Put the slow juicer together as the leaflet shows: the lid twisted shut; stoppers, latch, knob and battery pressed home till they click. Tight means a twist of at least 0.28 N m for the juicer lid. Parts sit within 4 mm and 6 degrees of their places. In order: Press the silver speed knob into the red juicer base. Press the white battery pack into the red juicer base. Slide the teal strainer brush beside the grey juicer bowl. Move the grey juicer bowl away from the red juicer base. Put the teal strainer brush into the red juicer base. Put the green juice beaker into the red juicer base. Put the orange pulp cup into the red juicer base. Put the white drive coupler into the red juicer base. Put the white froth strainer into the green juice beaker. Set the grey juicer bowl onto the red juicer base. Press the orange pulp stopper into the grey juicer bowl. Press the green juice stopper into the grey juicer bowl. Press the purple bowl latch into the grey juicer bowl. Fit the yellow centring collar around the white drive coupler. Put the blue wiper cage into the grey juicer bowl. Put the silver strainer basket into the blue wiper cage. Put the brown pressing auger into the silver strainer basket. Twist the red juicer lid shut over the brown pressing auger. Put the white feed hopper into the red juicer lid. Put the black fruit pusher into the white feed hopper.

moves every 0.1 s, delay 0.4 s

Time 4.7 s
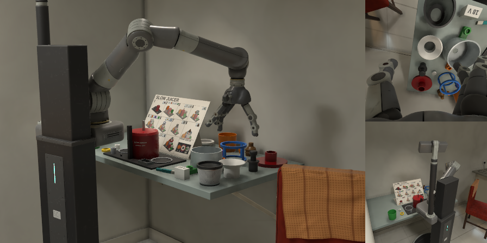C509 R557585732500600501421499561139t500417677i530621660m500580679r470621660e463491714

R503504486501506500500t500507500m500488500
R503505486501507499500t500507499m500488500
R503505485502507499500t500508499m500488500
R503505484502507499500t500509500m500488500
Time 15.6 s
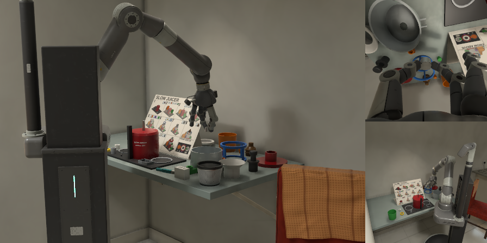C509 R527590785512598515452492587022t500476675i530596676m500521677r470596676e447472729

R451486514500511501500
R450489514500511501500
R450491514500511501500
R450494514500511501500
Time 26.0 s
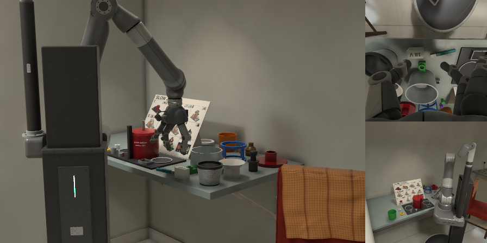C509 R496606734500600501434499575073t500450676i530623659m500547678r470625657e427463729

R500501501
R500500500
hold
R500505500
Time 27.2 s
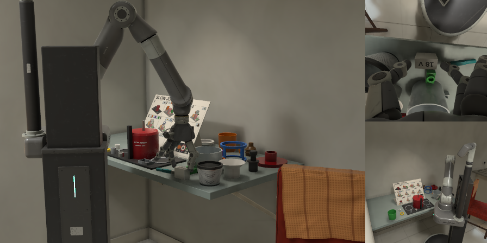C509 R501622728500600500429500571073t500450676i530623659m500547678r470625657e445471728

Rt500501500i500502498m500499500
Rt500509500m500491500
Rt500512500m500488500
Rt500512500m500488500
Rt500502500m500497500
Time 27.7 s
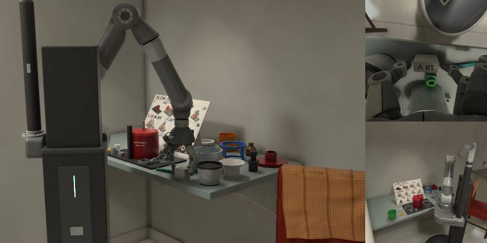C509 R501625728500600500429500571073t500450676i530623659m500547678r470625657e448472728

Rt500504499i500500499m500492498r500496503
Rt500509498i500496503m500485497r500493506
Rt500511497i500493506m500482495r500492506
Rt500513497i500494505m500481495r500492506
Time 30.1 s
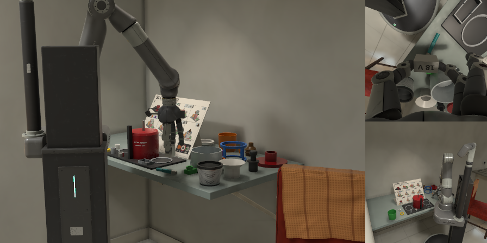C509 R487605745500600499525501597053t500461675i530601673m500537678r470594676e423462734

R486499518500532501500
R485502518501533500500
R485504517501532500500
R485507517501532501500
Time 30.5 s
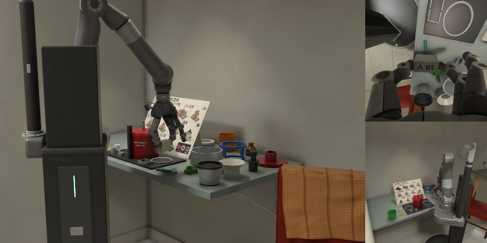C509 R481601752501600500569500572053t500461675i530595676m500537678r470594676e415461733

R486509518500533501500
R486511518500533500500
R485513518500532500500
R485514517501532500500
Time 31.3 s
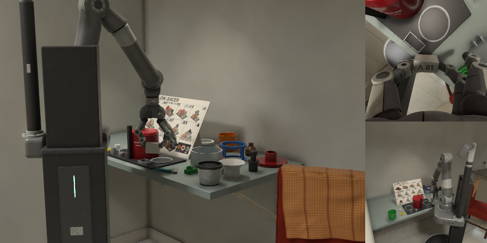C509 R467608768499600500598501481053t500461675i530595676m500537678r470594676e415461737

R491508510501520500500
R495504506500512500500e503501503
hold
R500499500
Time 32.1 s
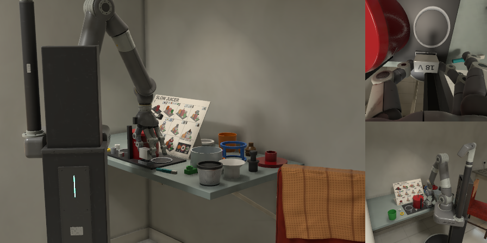C509 R459616778500600500568500427053t500461675i530595676m500537678r470594676e418463746

R500509501
R500508501
R500505500
hold
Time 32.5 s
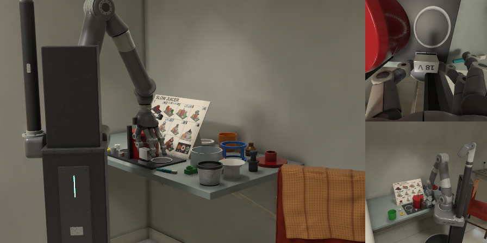C509 R459617778500600501567501426053t500461675i530595676m500537678r470594676e418463746

hold
hold
R500504500
R500507501
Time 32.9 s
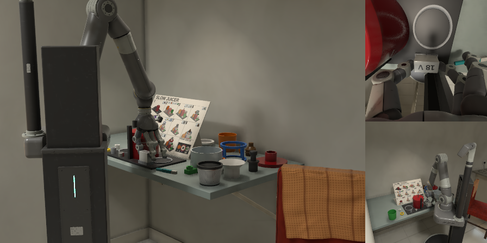C509 R459620778500600501567500426053t500461675i530595676m500537678r470594676e421464749

R500508501
R500509500499501500500
R500511500
R500512500500500500500
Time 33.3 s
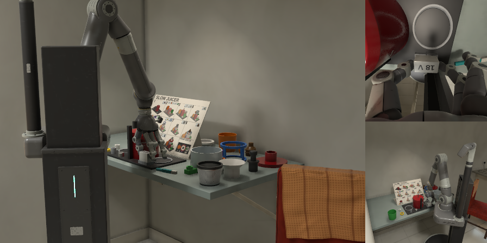C509 R459621778500600501568500426053t500461675i530595676m500537678r470594676e421465749

hold
hold
R501506501
R501503500
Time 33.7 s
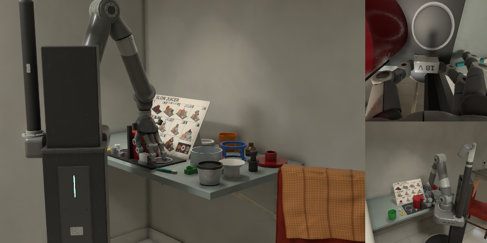C509 R459623778500600500567500426052t500461675i530595676m500537677r470594676e423466752

R501500500
R501498501
R501498501
hold
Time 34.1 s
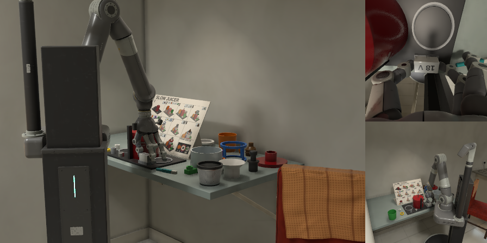C509 R459623778501600500567500426052t500461675i530595676m500537677r470594676e423466752

hold
R500499500
hold
hold
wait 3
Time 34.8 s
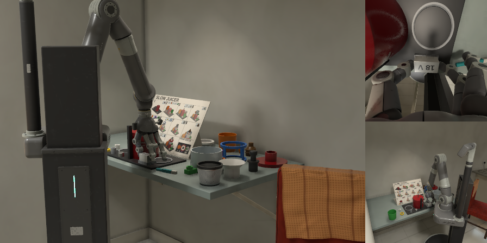C509 R459623778501600500567500426053t500461675i530595676m500537677r470594676e422466751

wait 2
R500500500t500522494m500466489
Rt500507499m500490498
Rt500499500m500501500
Rt500498500m500502500
Rt500497500m500502500
Rt500496500i500502499m500503500r500502499
Rt500494500i500515492m500505500r500515492
Rt500496500i500520489r500517491
Ri500520488r500516490
Ri500515489r500515490
Ri500510492r500512491
Rr500510492
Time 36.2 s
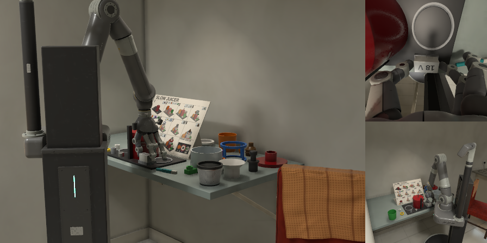C509 R459623778501600500567500426063t500456675i530599674m500542677r470598674e423465751

Ri500505496m500500501
hold
hold
R500487500
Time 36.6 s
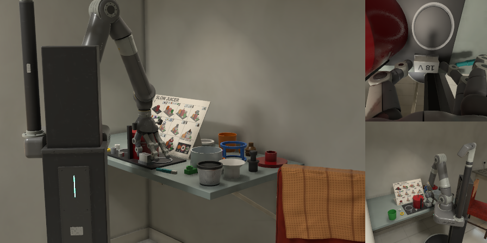C509 R459623778501600500567500426067t500454675i530620661m500545677r470619662e423465751

R502474498500503500500t500504501m500496500
R509471490500513500500t500512501m500488500
R518475482500523501500t500512500m500488499
R523483477500529501500t500512500m500487500
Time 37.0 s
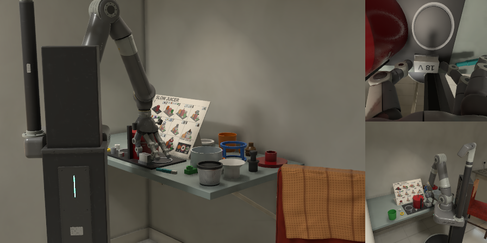C509 R459623778501600500567500426068t500454675i530623658m500545678r470624657e423465751

R524490474499531500500t500505500m500496500
R524497473499532500500t500508498i500500499m500488497r500498502
R525503473499532500500t500503500i500502498m500497500r500501500
R524510473500532500500t500505500m500496500
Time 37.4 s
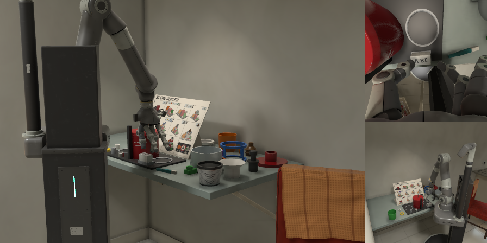C509 R463611774500600501552500415051t500462676i530623659m500536678r470624657e415462742

R524516474500532500500t500501500m500501501
R524520474499531500500t500512497i500501499m500482495r500498502
R522521476499529500500t500502500i500503497m500498500r500501499
R517517481500523499500t500509498i500501499m500487496r500499500
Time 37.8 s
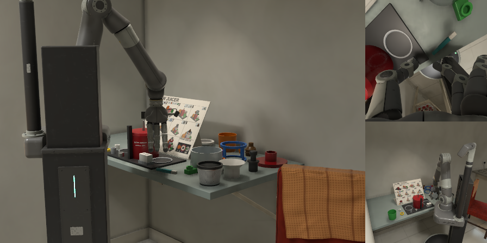C509 R474609762500600500506500400032t500470675i530621661m500526677r470624658e418462740

R511512486500516499500t500497502i500505496m500507503r500501498e517507503
R506506493499508499500r500503497e508503500
Ri500503497r500503497e502501500
Ri500501499r500503497
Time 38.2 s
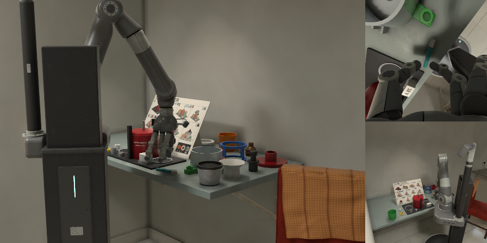C509 R485618751499600500459500409017t500476674i530621660m500517675r470623658e430467747

Rt500499500r500503497
R500501500m500501500r500503497
R500508500r500506494
R499516500501500500500
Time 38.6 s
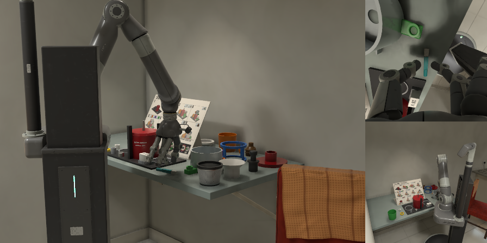C509 R488621747500600500445500417024t500475676i530624657m500522678r470620661e435469748

R500518500
R500515499
R500512500500500499500
R499510500r500506495
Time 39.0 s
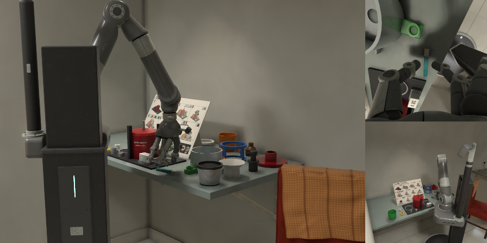C509 R488622747500600500445500416027t500474676i530625657m500524678r470618663e436469749

hold
R500502500r500504497
R500502500t500505500m500495500r500502498
hold
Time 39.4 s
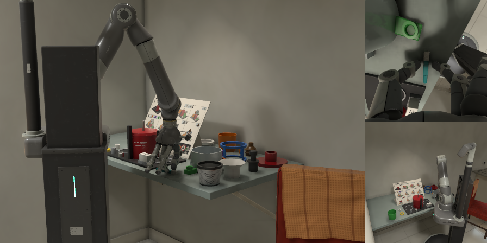C509 R488629747500600500445500416027t500474676i530625657m500524678r470619662e442473750

hold
Rt500505500m500495500
Rt500505500m500495500
Rt500505500m500495500
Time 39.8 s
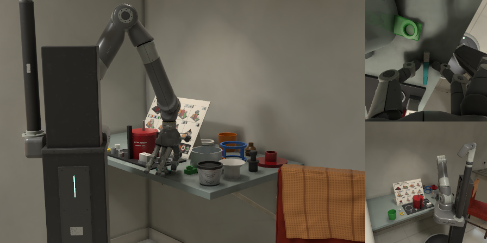C509 R488630747500600500445501416026t500474676i530625657m500524678r470623658e443473750

Rt500505500m500495500
Rt500505500m500495500
Rt500503499m500496499
Rt500507497i500495504m500490495r500495504
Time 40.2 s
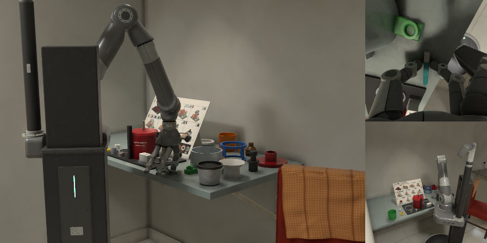C509 R488630747501600501445501416015t500479676i530625657m500517678r470624657e443473750

Rt500511495i500493506m500484492r500493506
Ri500493506m500484492r500492506
Rt500511496i500492506m500484493r500492506
Ri500492506r500492506
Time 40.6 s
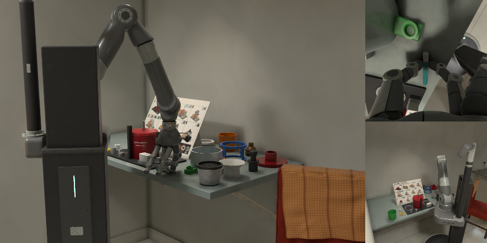C509 R488630747501600501445501416011t500481676i530625657m500515679r470624657e443473750

Ri500492506r500492505
Ri500492505r500492505
Ri500492505r500492505
R500497503499497500500i500493504r500492505
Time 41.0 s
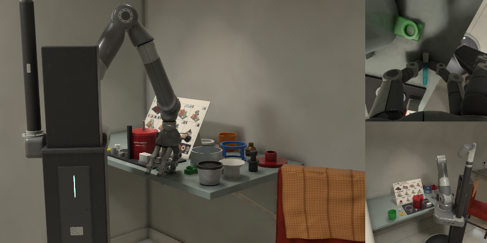C509 R488630747501600501445501416008t500482675i530617664m500513677r470616664e443473750

R503490509499491499500i500492504r500492505
R506480516498484498500
R508473521498479497500i500494503r500496502
R509470524499475496500i500495502
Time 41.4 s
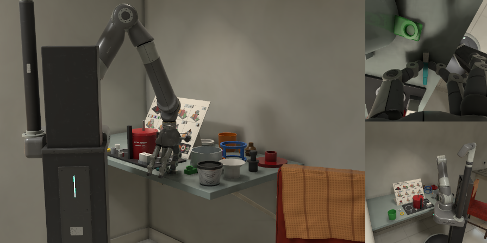C509 R488630747501600501445501416008t500482675i530607670m500513677r470606670e443473750

R508469524499474496500
R507470524499474496500
R506473524500474496500r500498500
R505475523501473496500
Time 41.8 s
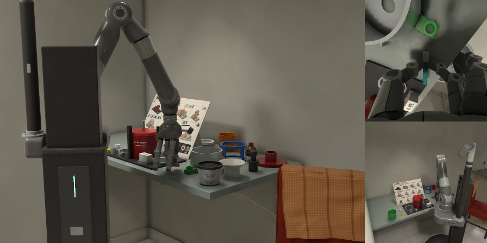C509 R490623754504600499465501406008t500482675i530599674m500513677r470598675e435470751

R504476522501473496500
R503478521501474496500
R502480520502474496500
R501482518503474497500
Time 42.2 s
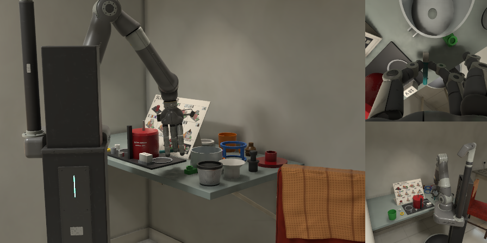C509 R493610764511599501505500400008t500482675i530595676m500513677r470596676e425465746

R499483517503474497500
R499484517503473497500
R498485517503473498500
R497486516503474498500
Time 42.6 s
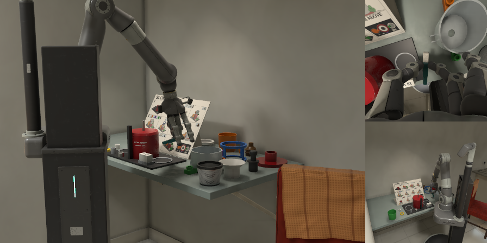C509 R495600774515598508545500411008t500482675i530595676m500513677r470595676e419462741

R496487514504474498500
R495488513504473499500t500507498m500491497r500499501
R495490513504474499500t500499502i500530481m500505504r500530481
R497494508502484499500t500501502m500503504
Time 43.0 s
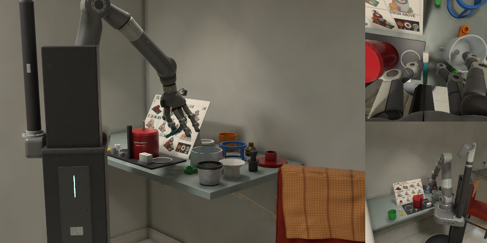C509 R494592782514597518577501437006t500483675i530595676m500512677r470595676e416461737

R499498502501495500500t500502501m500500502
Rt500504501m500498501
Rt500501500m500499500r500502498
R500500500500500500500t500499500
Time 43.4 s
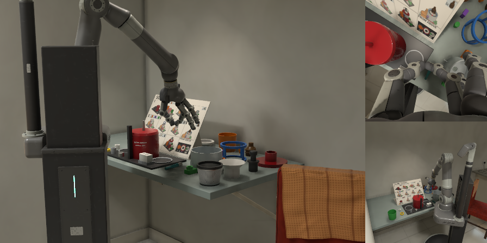C509 R492587788507596528596501472000t500486675i530602673m500506675r470602673e416461736

R501500499t500477506m500522505
R503501498499499500500t500444506m500558505
R504502497499498500500t500430499m500573499
R504502496499498500500t500446495m500556494
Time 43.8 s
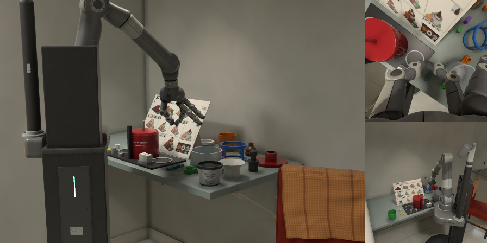C509 R492586789506596529597501477000t500488676i530624657m500509679r470624657e416461736

R504502496499499500500t500465492
R505502496499498501500
R506503495498498501500
R508503494498498500500
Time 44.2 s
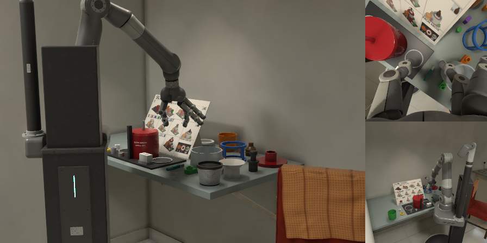C509 R493587788505596528598501478090t500444684i530625657m500557685r470625657e417461736

R507503494498497500500t500500499
R507503494498497500500
R509504494498497500500
R509504493498497500500
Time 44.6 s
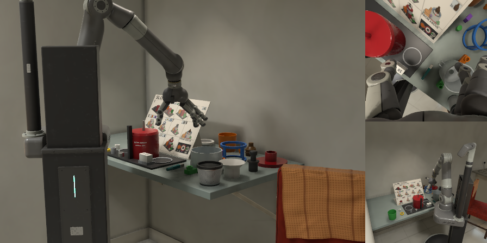C509 R495588786504596526598502481151t500411676i530625657m500586678r470625657e419462737

R509504492498497500500
R509504492498497500500
R509504493498497500500
R509504493497496500500
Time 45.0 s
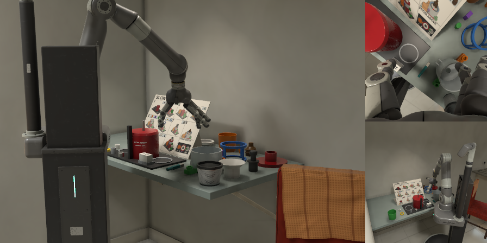C509 R498589783502597524599501485151t500412676i530625657m500586678r470625657e423463739

R510504493497496500500
R509504493498497500500
R509504492498497500500
R509504492498497500500
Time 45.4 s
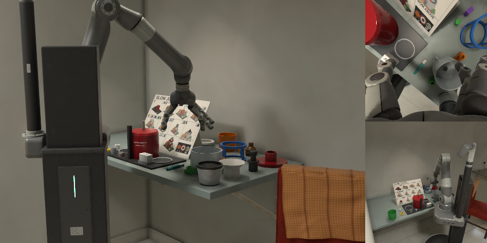C509 R502591780501598521600501490151t500412676i530625657m500586678r470625657e427464741

R509504493498497500500
R510504493497497500500
R509504492497496500500
R509504492498496500500
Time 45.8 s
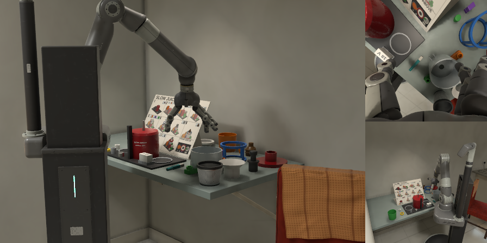C509 R507593777500598517600501496151t500412676i530625657m500586678r470625657e431466742

R509504493498497499500
R509504493498497499500
R509504493498497500500
R510504492497497500500
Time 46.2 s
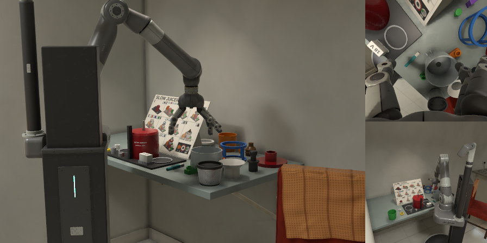C509 R511595773499599513600501501151t500412676i530625657m500586678r470625657e435468744

R509504493497496500500
R509504493498496499500
R509504492498497499500
R509504493498497499500
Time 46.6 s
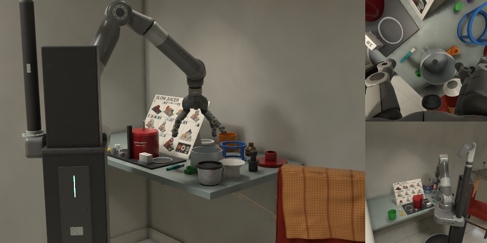C509 R515597770499599511600501506151t500412676i530625657m500586678r470625657e438469745

R509503494498497499500
R508503493498497500500
R507504493498497500500
R507503495498498499500
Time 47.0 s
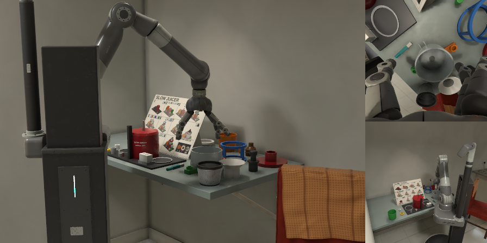C509 R519599766499600507599501512151t500412676i530625657m500586678r470625657e442471746

R506502496498498499500
R505503495498498500500
R505503495499498500500
R505502496499498500500
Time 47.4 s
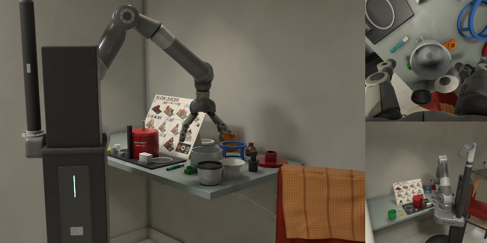C509 R523600764499600504599501516151t500412676i530625657m500586678r470625657e445473747

R504501497
R503501498499499499500
R502501498
R501501498500499500500
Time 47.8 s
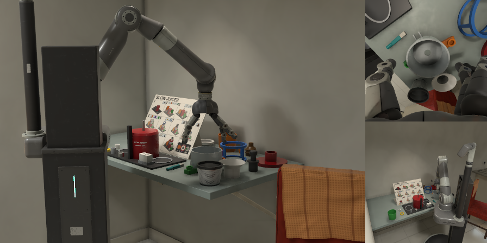C509 R526602761499600501598501519151t500412676i530625657m500586678r470625657e447475748

hold
hold
hold
R500510500
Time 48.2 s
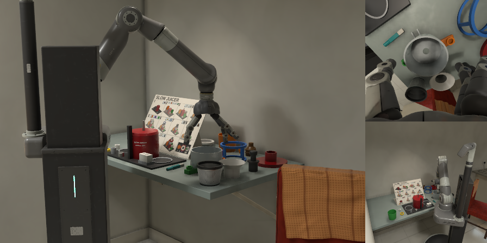C509 R527602760500600500598500521151t500412676i530625657m500586678r470625657e448475748

R500520500499500499500
R500523501
R500521501
R500517499
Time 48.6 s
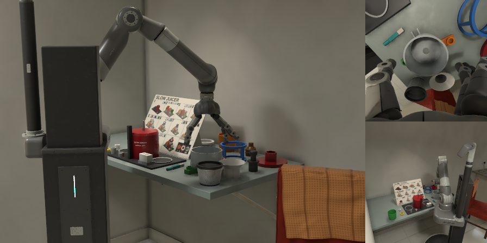C509 R527602760500600500598500522151t500412676i530625657m500586678r470625657e448475748

R500512500
R499506500
hold
hold
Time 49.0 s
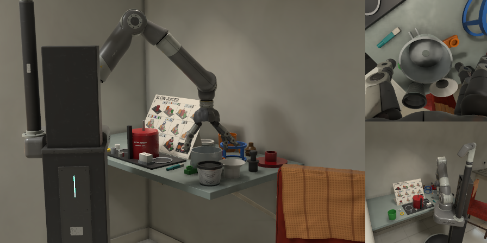C509 R527612760500600499598500522151t500412676i530625657m500586678r470625657e452479750

Rt500505500m500496500
Rt500513500m500488500
Rm500488500
Rt500509500m500491500
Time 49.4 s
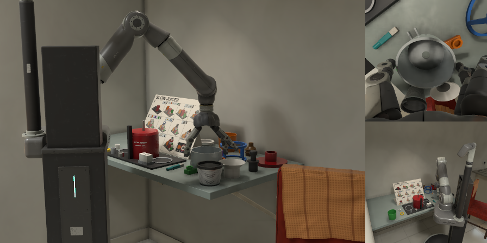C509 R527615760500600499598500522151t500412676i530625657m500586678r470625657e454480750

Rt500502503i500499501m500491503r500498502
Rt500512505i500496504m500474505r500493506
Rt500524505i500492507m500457503
Rt500526504i500491507r500492506
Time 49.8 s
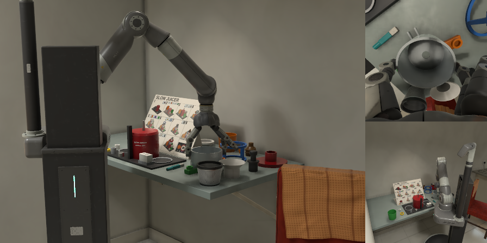C509 R527615760500600499598500522134t500420676i530625657m500578678r470625657e454480750

Rt500529503i500492506m500457500r500492506
Ri500492506r500492506
Ri500492505m500456500r500492505
Ri500492505r500492505
